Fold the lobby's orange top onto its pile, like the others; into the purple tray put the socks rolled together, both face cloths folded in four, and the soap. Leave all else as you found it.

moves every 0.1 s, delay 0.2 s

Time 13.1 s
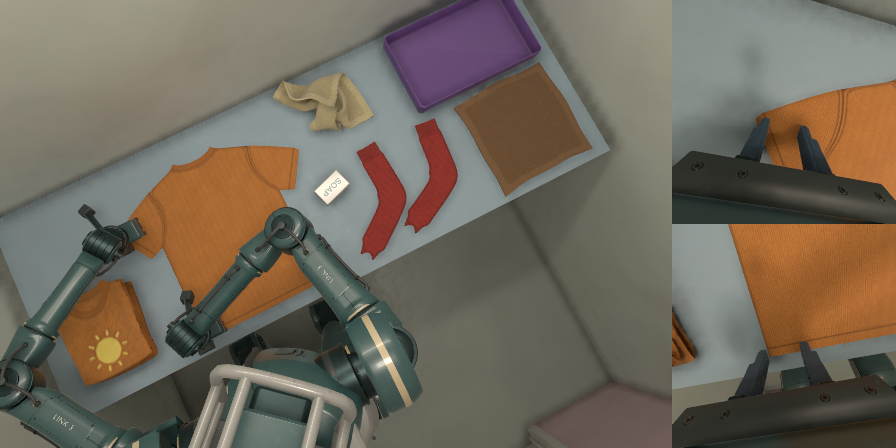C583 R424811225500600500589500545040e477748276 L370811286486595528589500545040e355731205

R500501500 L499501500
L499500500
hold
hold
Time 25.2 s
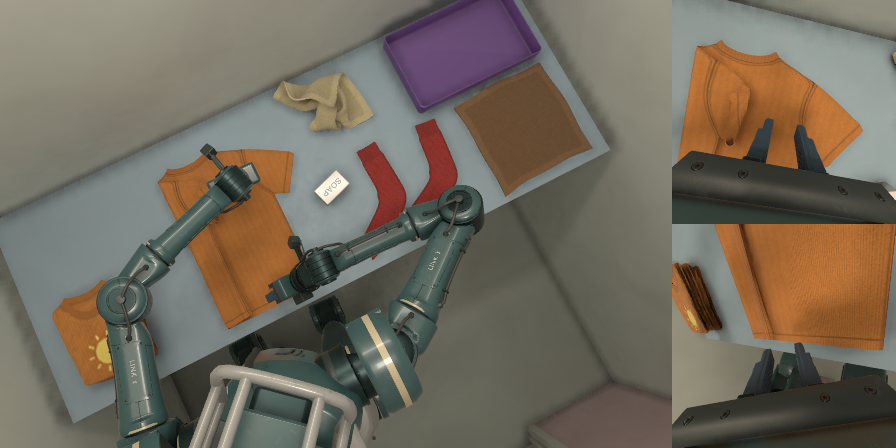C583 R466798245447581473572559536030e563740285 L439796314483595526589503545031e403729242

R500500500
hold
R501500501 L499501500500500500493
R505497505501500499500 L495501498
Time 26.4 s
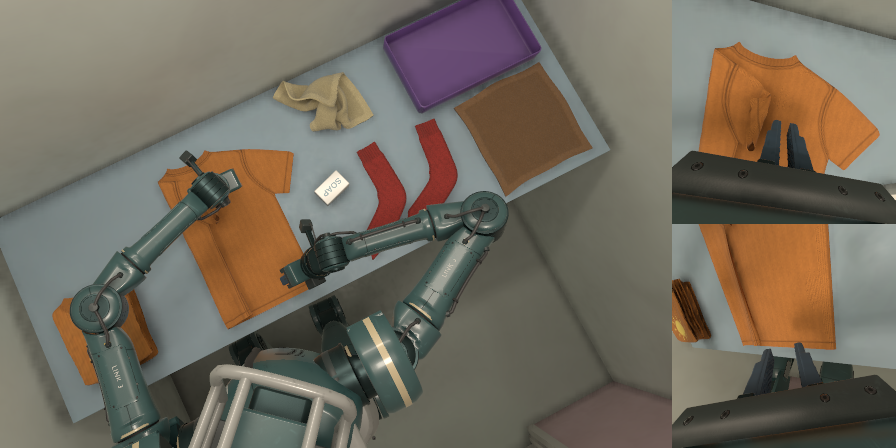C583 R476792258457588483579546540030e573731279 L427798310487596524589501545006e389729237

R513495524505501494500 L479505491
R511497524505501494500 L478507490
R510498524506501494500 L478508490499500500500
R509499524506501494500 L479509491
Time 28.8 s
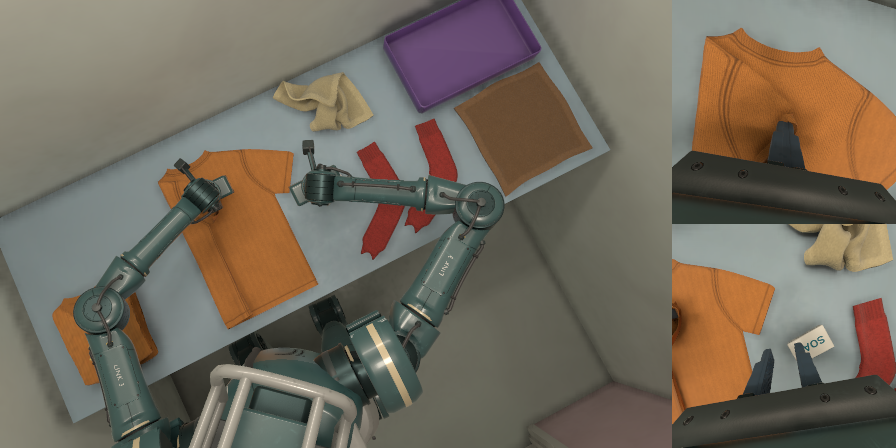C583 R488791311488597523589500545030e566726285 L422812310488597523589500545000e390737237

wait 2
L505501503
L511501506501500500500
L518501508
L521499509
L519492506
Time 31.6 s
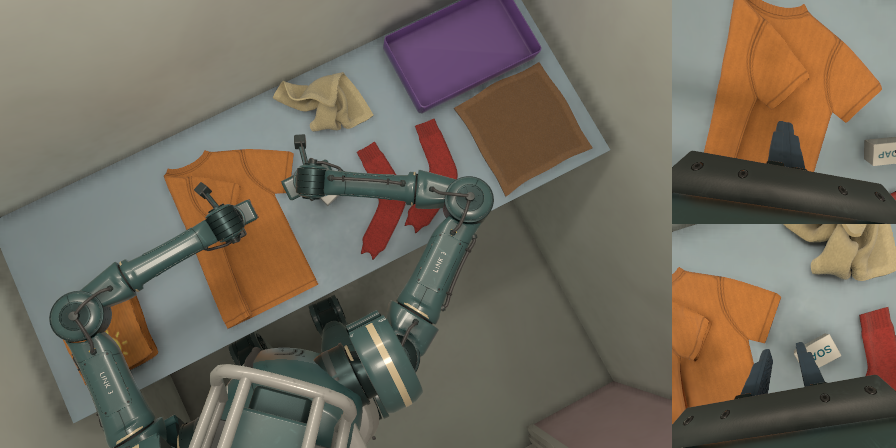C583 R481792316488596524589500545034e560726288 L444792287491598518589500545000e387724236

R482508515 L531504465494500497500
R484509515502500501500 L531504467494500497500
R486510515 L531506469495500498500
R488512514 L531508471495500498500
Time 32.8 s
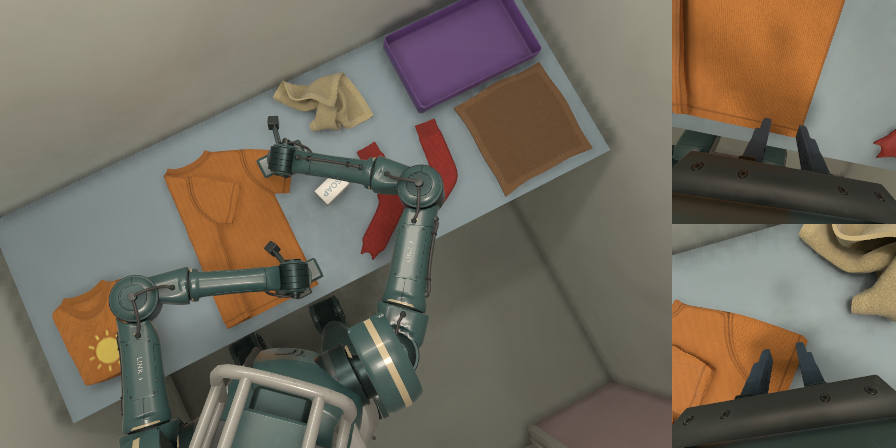C583 R467808333487595527589499545034e541734294 L480807253500600500589500545036e408736243

hold
hold
R501503501500500501500 L500503500
R501506502 L500507500
R500508503 L501509500
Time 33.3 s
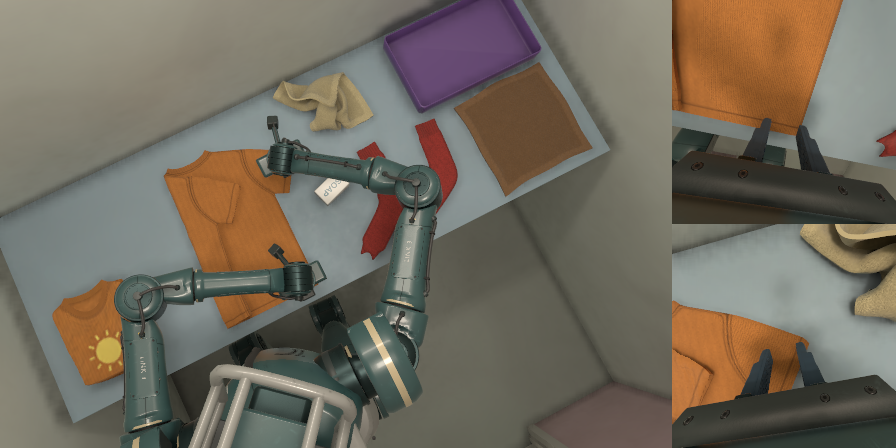C583 R467809333487595528589499545034e541734294 L481808253500600500589500545036e408737243

R500509503 L501509500
R500509503 L500509500500501500500
R500508503 L500509500
hold
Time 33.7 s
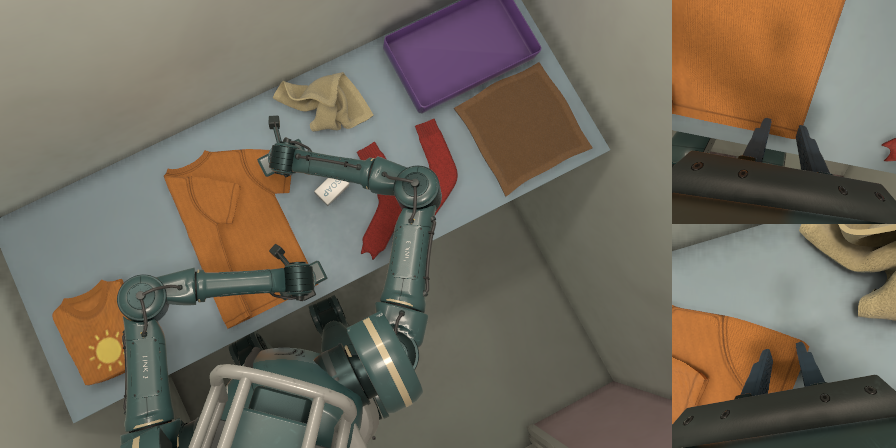C583 R467813334486595528589500545034e540736294 L481812253500600500589500545036e409739242

R500501500
L500500500
R500500500
hold
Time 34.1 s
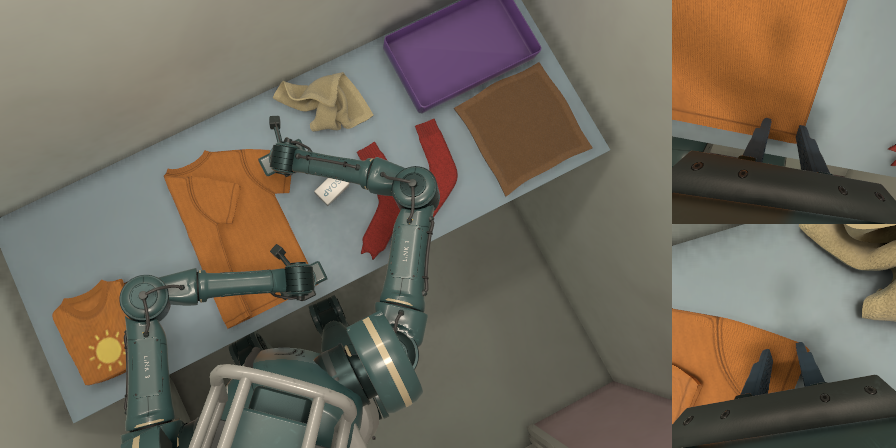C583 R467814335486595528589500545034e540737294 L481814253500600500590500544036e409740242

R500501501 L500501500
R499503501 L500503500
R499503500 L500503500
R500503500 L500503500
R500503501500501501500 L500503500
R500503501 L500503500
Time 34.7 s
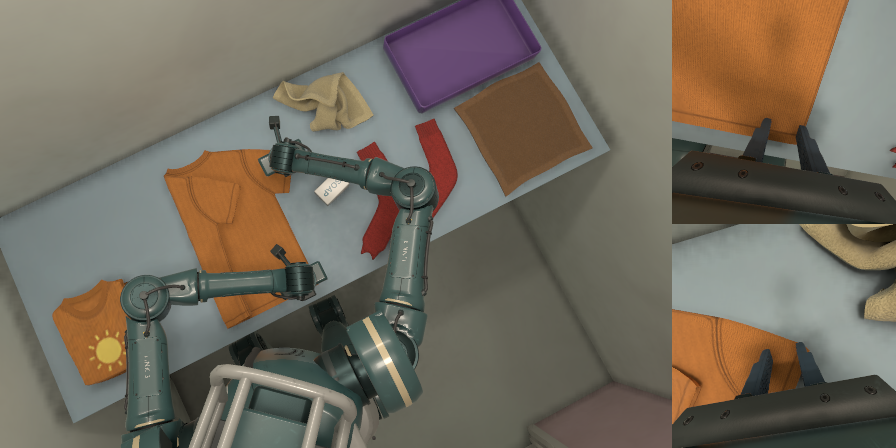C583 R467815335486595528589500545034e539737294 L481815253500600500590500544036e409740242

hold
hold
R500504501 L500503500
hold
hold
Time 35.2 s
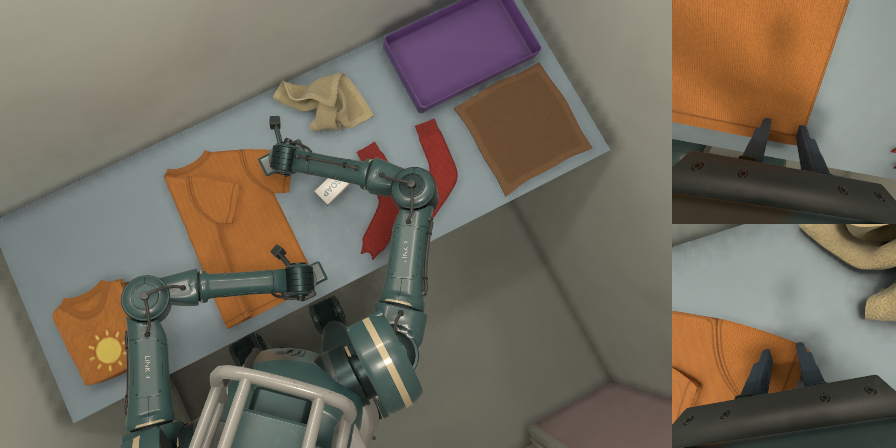C583 R466815335485595528589500545034e539738294 L481815253500600500590500544036e409740242

hold
R501504500499500500497 L500503500500500500497
L500502500
R501504500500500500497
L500503500499500500497
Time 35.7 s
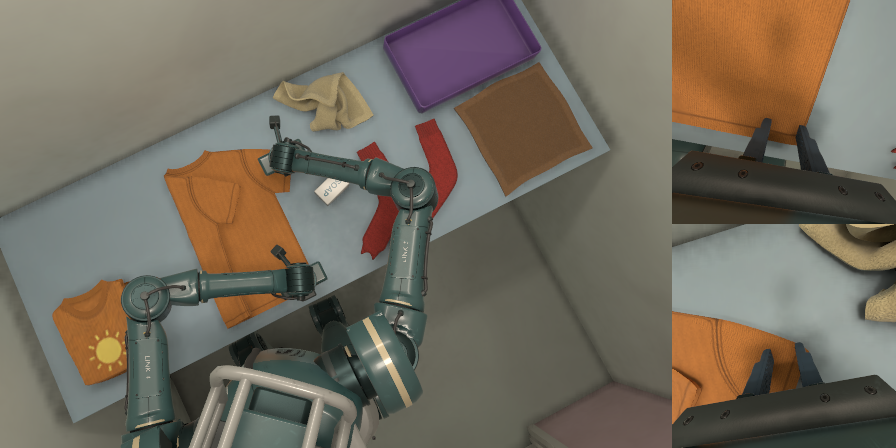C583 R466815336486595528589501545031e539738294 L481815253500600500590500544033e410740242

R500504499499500500497
L499502500500500500497
R501504500499500500497
L499503500500500500497
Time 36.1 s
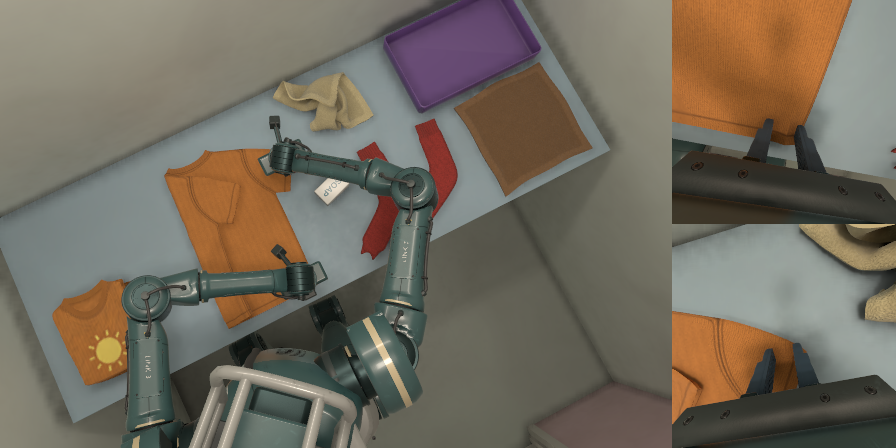C583 R466815335486595528589500545026e539738294 L482815253500600500590500544028e410740242

R501504500500500500497
L500502500500500500497
R500504500499500500497
L499503500500500500497
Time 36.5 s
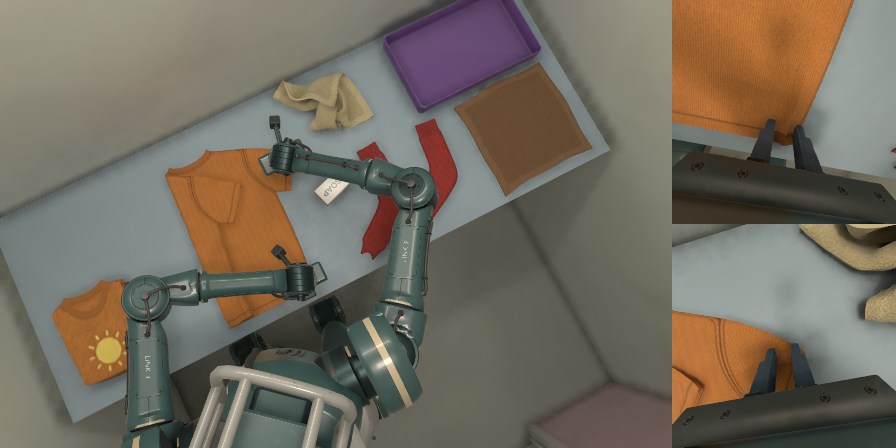C583 R466815336485595528589500545021e539738294 L481815253500600500590500544022e410740242

R501505500500500500497
R501504499 L499503500499500500497
R501504499499500500497
R501505500 L500502501500499500497
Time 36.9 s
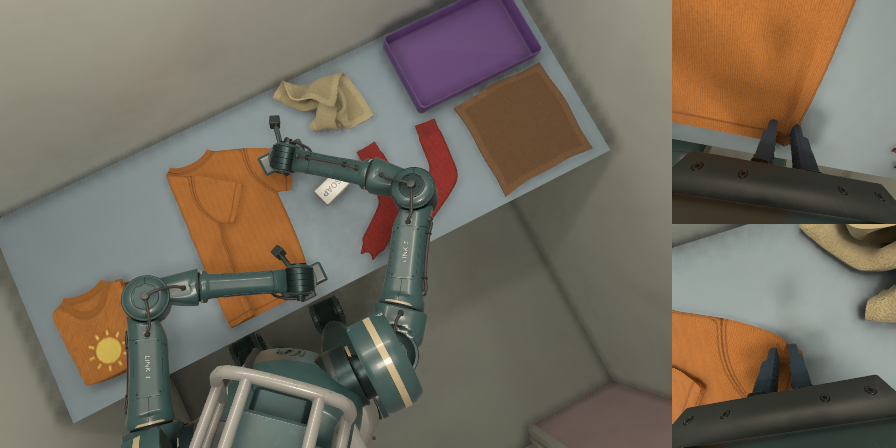C583 R466815335485595528589500545015e539738294 L481815253500600500590500544017e410740242

R501505500500500500497
L500503500500500500497
R501504500499500499497
L499503500500500500497
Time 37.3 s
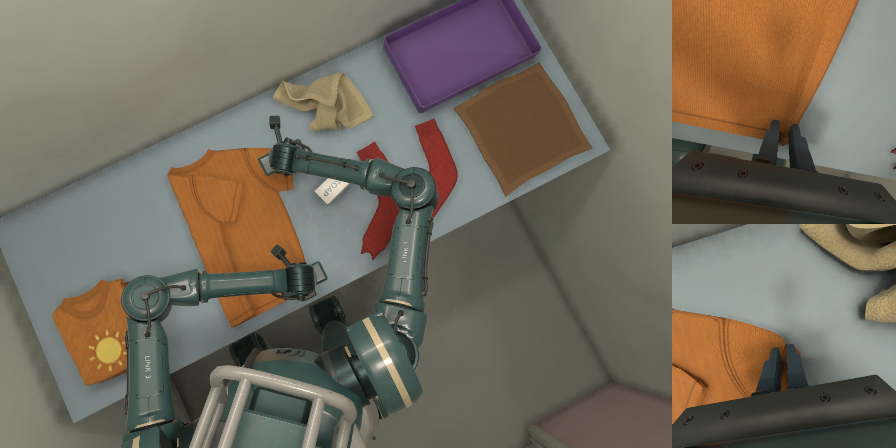C583 R466815336485595529589500545010e539738294 L482815253500600500589500545012e410741242

R500505500500500500497
L499503500500500500497
R501504500
hold
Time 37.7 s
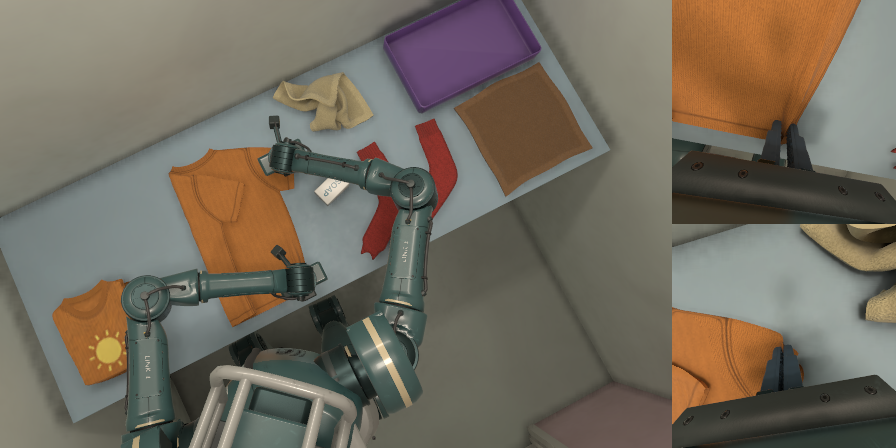C583 R466815336485595529589500545003e539738294 L481815253500600500589500545006e410740242

hold
R501504500499500500507 L500502500499500500497
hold
R501505500 L499503500
hold
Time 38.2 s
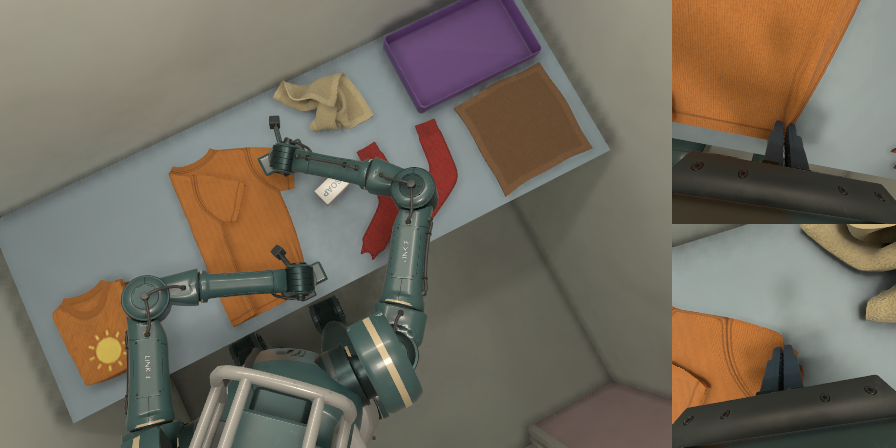C583 R466815336485595528589501545003e539738294 L481815253500600500589500545005e410741242

R501504500
L500503500500500500507
hold
R501505500
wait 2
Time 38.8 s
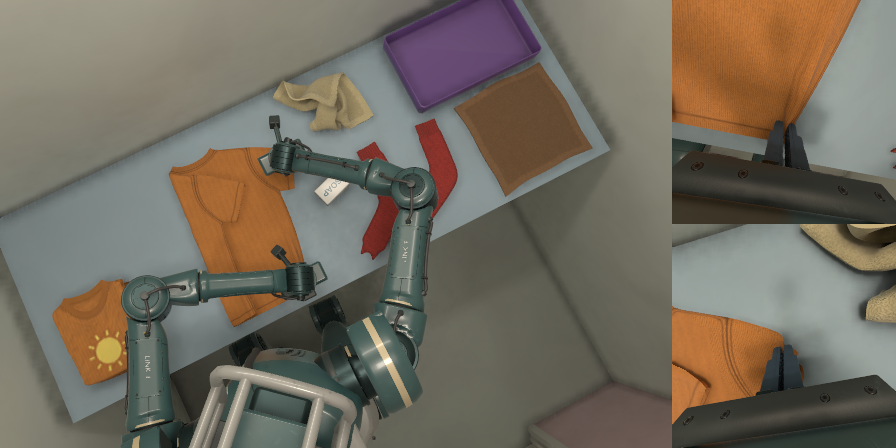C583 R466815336485595528589501545003e539738294 L482815253500600500589500545005e410741242

R501504500 L499502500
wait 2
R499499498500500498504 L499500500501500499504
R496492497501500497500 L498498500501500497500
R492484496502500497500 L497494499502500495500
R488478494502500496500 L497491498503500495500
R485476493502500495500 L497491498503500495500
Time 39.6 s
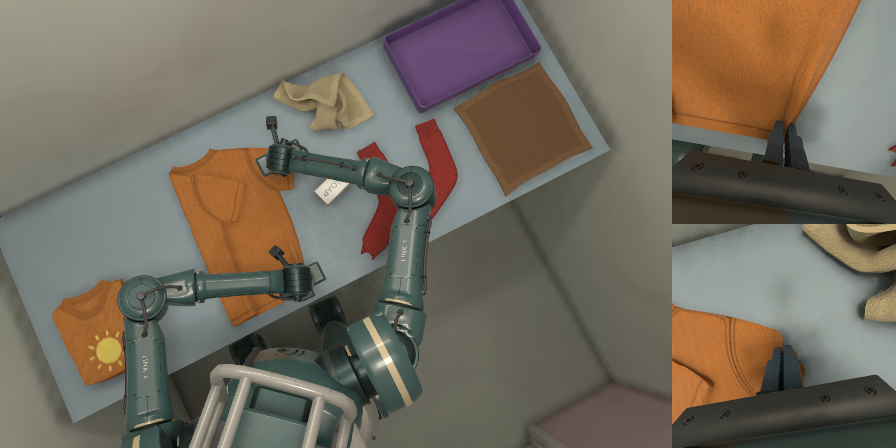C583 R465812334488595529589497545003e537736295 L481814253504600502589495545005e406740242

R484478492502500495500 L497491498503500494500
R483480491503500496500 L496491498503500494500
R482481490503500496500 L495492498502500494500
R480483490502500495500e476489501 L495493498502500494500
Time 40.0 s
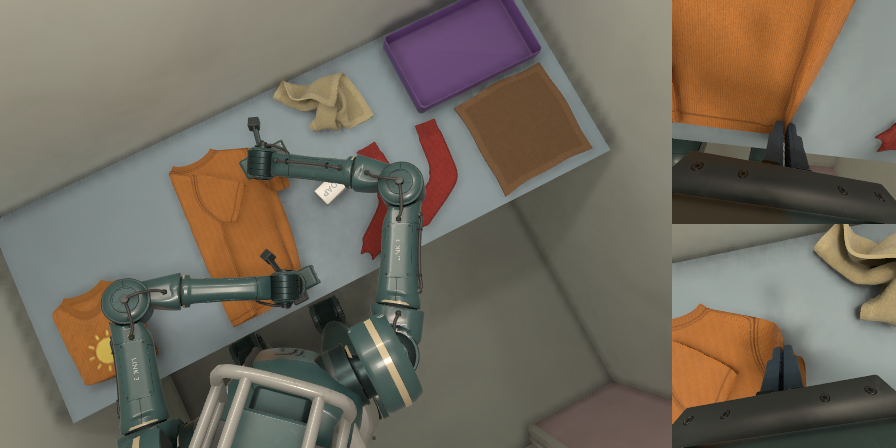C583 R458802331495594532589489545003e530732296 L479810252512599506589486544005e399739240

R479486490502500495500e472488501 L495494497503500494500
R478489489502500495500 L495495497503500494500
R478490488502500495500 L495496497503500494500
R477492488502500496500 L495496498503500494500
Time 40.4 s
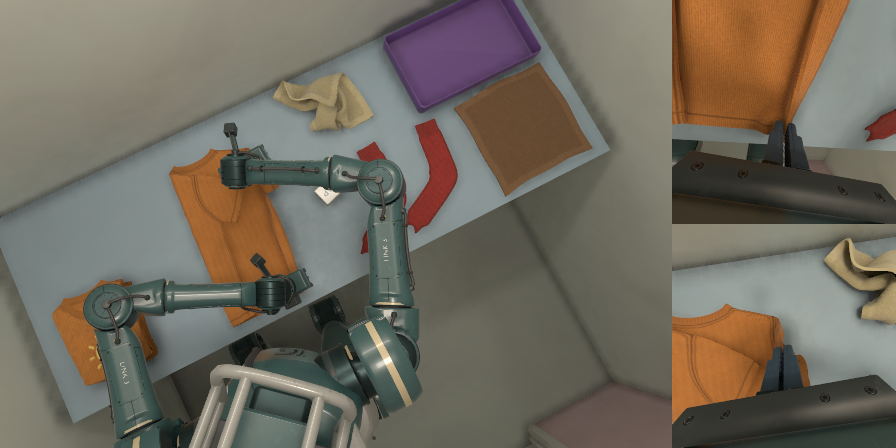C583 R449796327502594535588481545003e519728296 L477807251521597510587476544005e392739237

R477496488503500496500 L495498497503500494500
R477499488503500495500 L495499497503500494500
R477501488502500495500 L494500497503500494500
R477504488502500496500 L494501497502500494500
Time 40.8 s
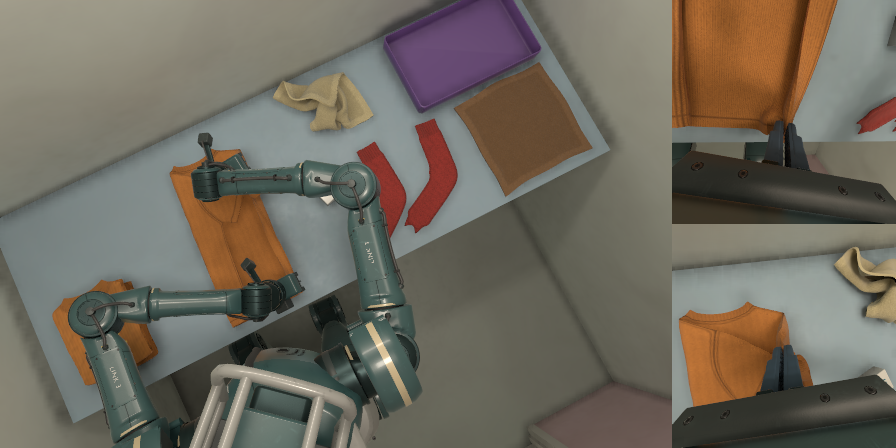C583 R438793321508592539586474544003e506727294 L475806250530594515584466542005e385740233

R478506488503500496500 L495502497502500494500
R479509489503500496500 L496503497503500494500
R480511489502500495500 L496504497503500494500
R481513489502500495500e471507484 L495504497503500494500
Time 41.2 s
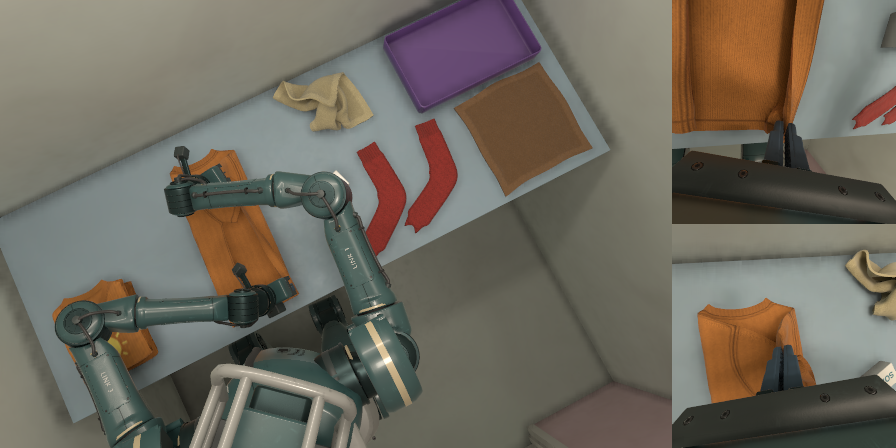C583 R429796317514590542584467542003e493729289 L472806248538590519581457541005e378743228

R482514490502500496500e471507483 L495505498503500495500
R483517491502500496500 L496506498503500495500
R485518492502500496500 L497506498503500494500
R488517493503500496500 L497506498503500494500
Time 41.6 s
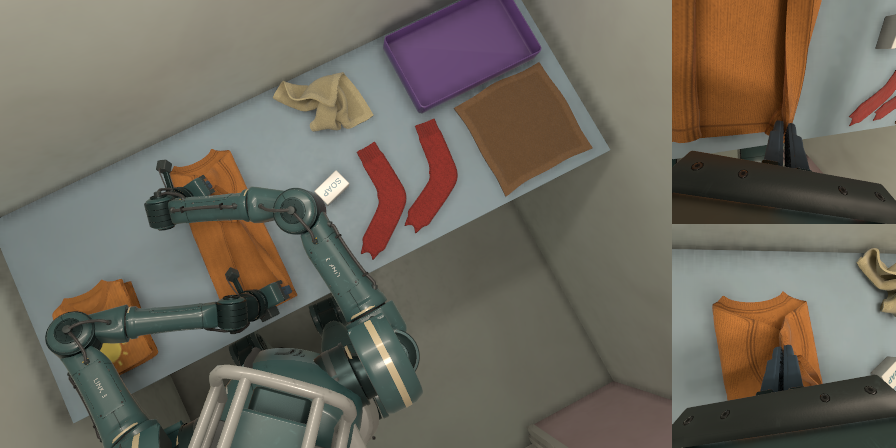C583 R421802313521587544582459541003e480733282 L470808248545586523577449539005e373746223

R490515495502499496500 L498505498503500495500
R493512497502499497500 L499504498502500496500
R495509497 L499503500
L499502500500500499500
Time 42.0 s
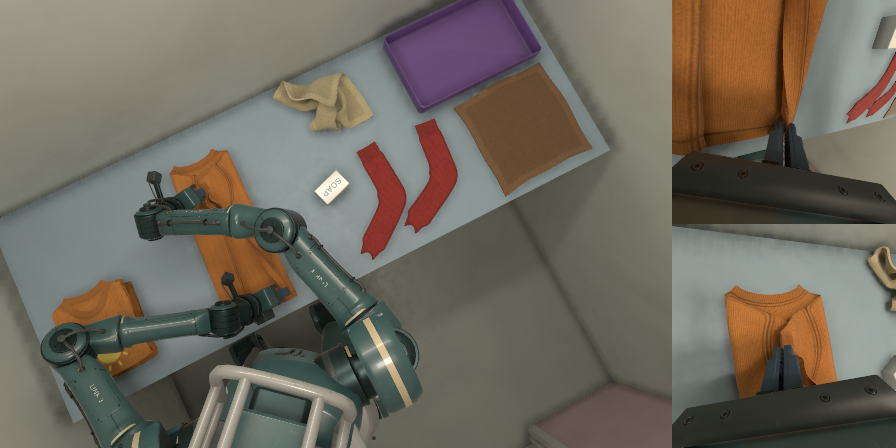C583 R416808310526584547579453540003e472739274 L469811247552581526573442536005e369750217

R499501500500500500500
R500500501
hold
hold
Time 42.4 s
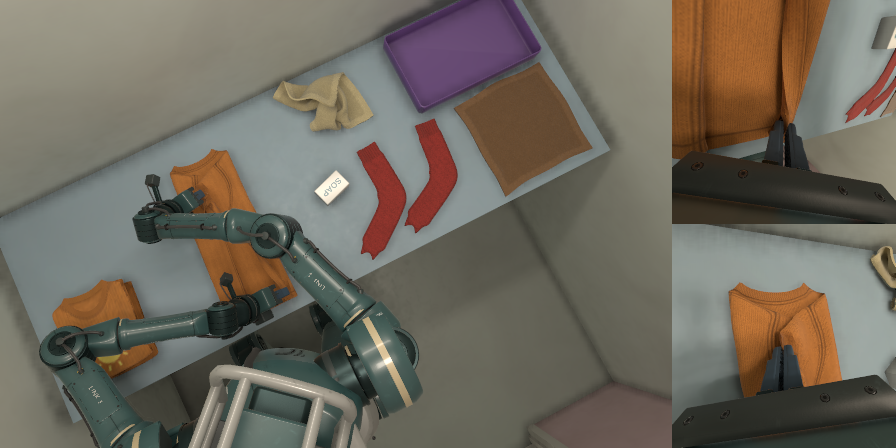C583 R416809310526584548579453540003e471740273 L469811247553581526572441536005e368750217

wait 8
R502500501 L501500500
R504501502
R506501504 L502501501
R508501504
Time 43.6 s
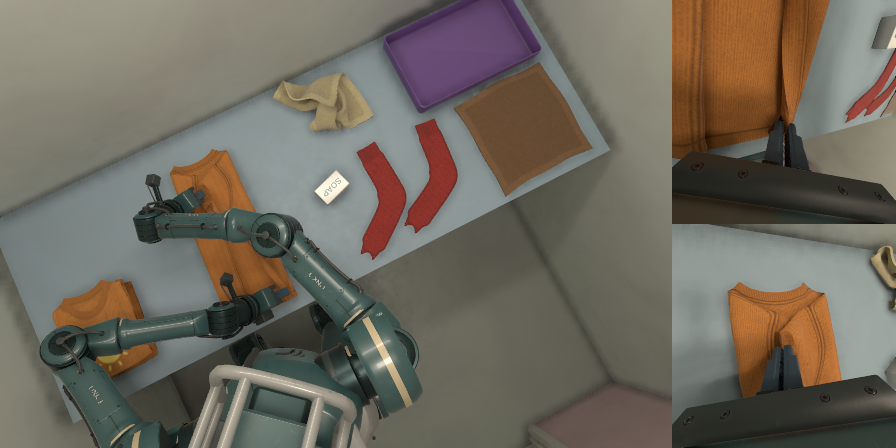C583 R416810310526584548579453540003e472740274 L469811247552581526572441536005e368751217

R508500504 L502500501
R507500504
R505501502 L501500501
R504501502
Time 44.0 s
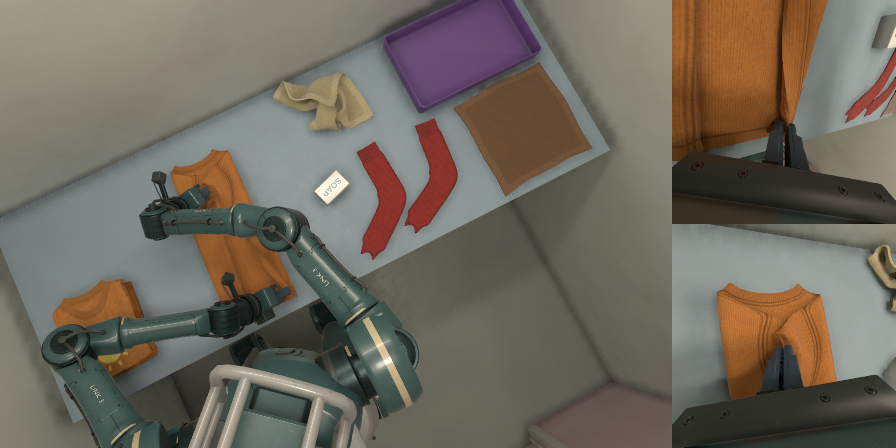C583 R420810312526584548579453540003e475739277 L470811247552581526572441536005e369751217

hold
hold
R499500499500500499500
hold
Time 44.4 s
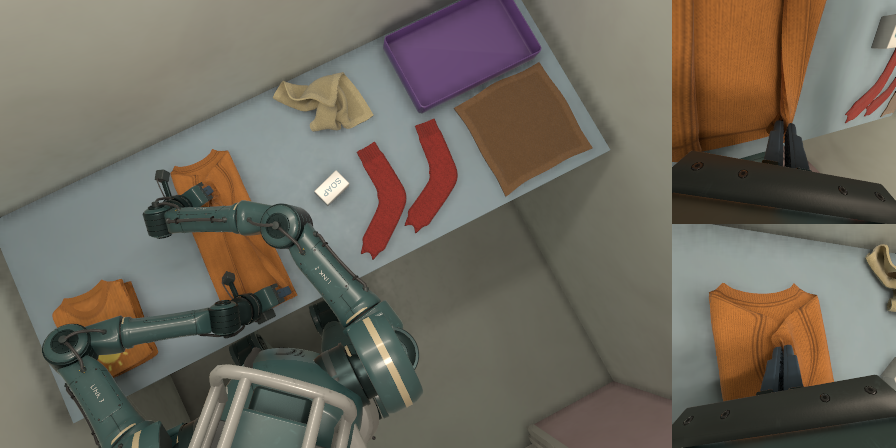C583 R421810313526584548579453540003e476739278 L470811247552581526572441536005e369751218

hold
R501500501
R501500501499500501540 L500500500500500500526
R500498500497500507540 L500498500
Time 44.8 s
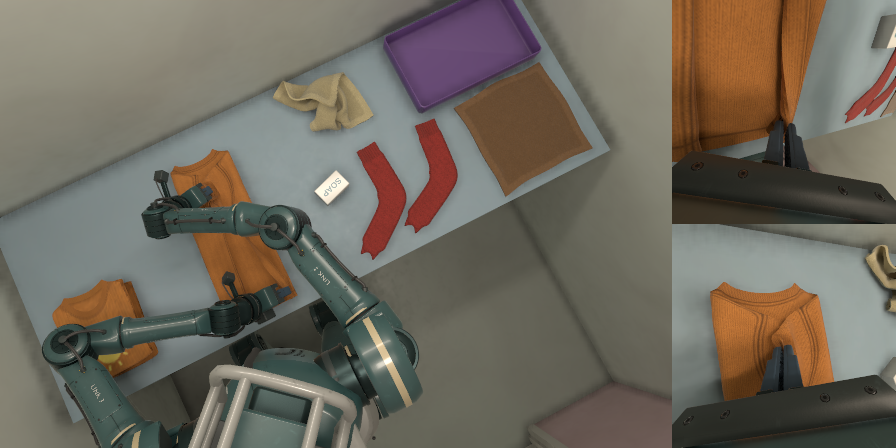C583 R421810312527584548578452540003e476739277 L470811247552581526572441536005e369751218

R499496500494501513540 L500497500
R499495500493501515540e526492520 L499497500
R499495500493500514535e527493518 L497497499
R500497498492500514500e527497516 L495497497
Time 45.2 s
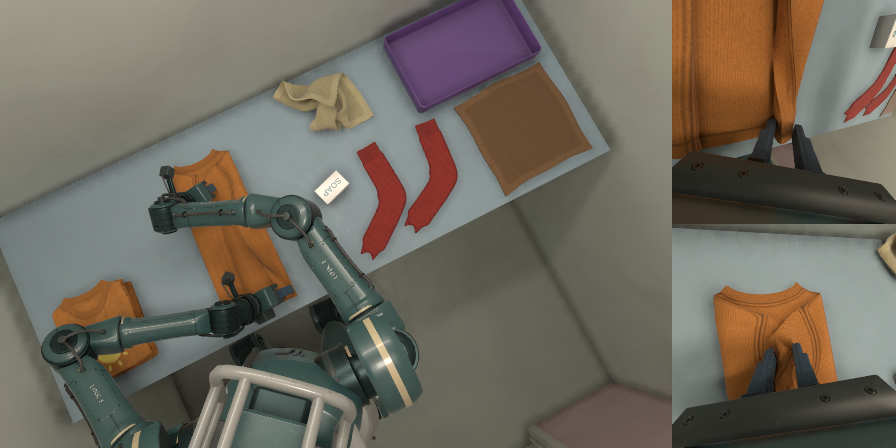C583 R420809312513590541585468542034e484737284 L470810247553581526572441536031e369750218

R501499498492500515500 L493498496
R502502497492500515500 L490500495
R503503496493500514500 L487501493
R501503496494500511500 L484501492
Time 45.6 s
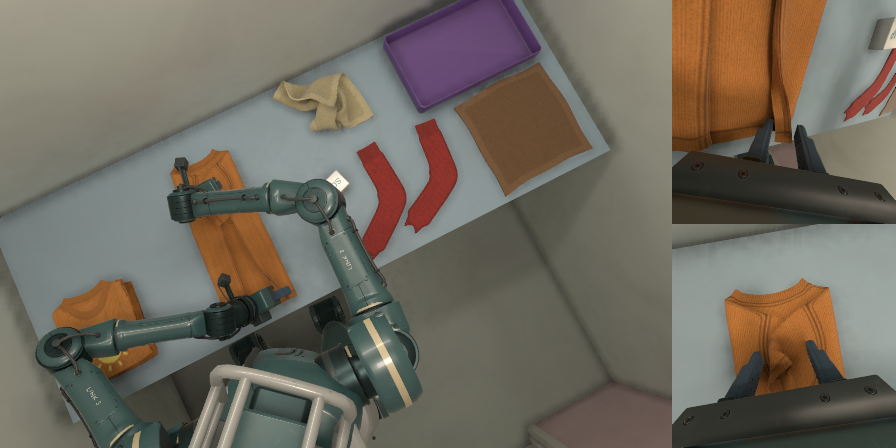C583 R421808311493595531589492544060e496737290 L467809246552581526572441536031e366749215

R499503496496500507500 L483500491
R493503494 L484498492
R488503493 L486494493e488489488
R483502491 L486490493e487485488
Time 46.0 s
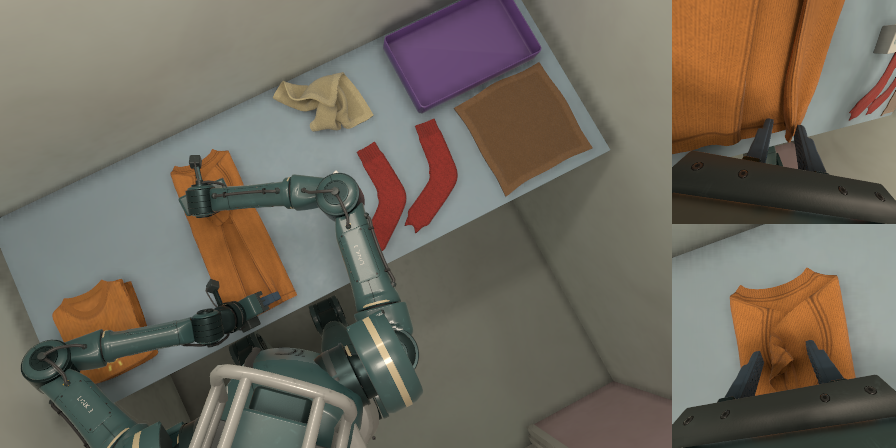C583 R420810309482595525590505544060e502740292 L460809242552581526572441536031e360747208

R481501490 L485485492e488482487
R480500489 L485481492
R480499490 L486479493
R482499491 L487481494497500505500
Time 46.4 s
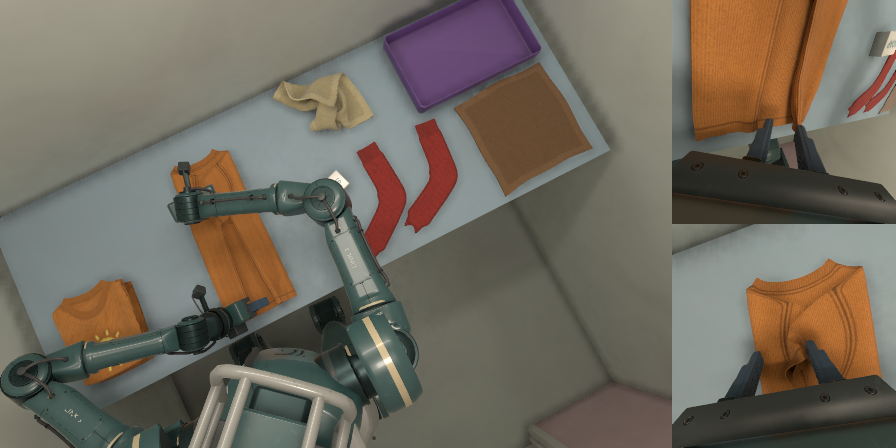C583 R412810305482595525590505544060e494741288 L453803239552581526573441536031e355740203

R484499491 L489483495495500510500
R487496493 L490485495494500513500
R491490496e493493497 L490488495493500514500
R497481499e500486502 L492491496492500515500
